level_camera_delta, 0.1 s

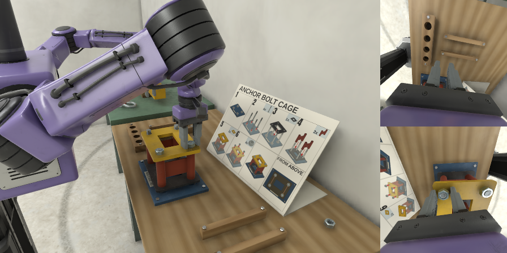R -3 375 672, 0 100 0, -87 0 -50, 34. L -173 326 1017, 0 100 0, 93 0 37, 20. Base. Camera 538, 0 43 90, 100 1 0

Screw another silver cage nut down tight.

R500500500500421500500 L500500500 B500500500
